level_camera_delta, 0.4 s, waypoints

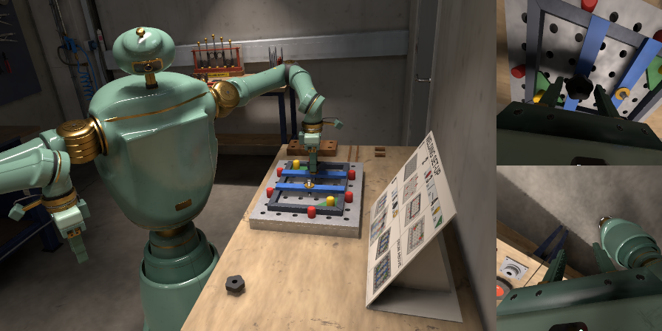R -439 503 707, 1 100 -1, -60 1 80, 50. L 165 570 1189, 0 100 0, -21 0 -98, 58. Base. Camera 674, -4 42 91, 99 10 0

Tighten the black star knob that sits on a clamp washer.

R500500500 L500500500500466501480 B500500500
